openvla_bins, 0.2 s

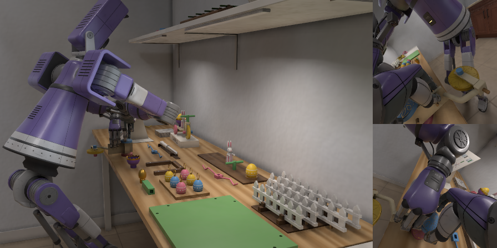R -311 70 1838, 0 99 17, -1 -17 99, 60, tips 15 9 124, 24 84 125, 7 84 125, -10 43 56. L -381 108 1829, -3 100 -1, -21 0 98, 2, tips 16 -39 124, 21 -58 127, 4 -55 125, -12 -52 121. Base. Camera 476, 0 -99 -17

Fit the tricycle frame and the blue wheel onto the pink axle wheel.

128 124 127 128 128 128 174 128 127 128 128 129 128 128 129 128 128 127 131 128 128 128 128 128 128 0 128 128 128 128 128 128 128 128 128 128 128 128 128 128 128
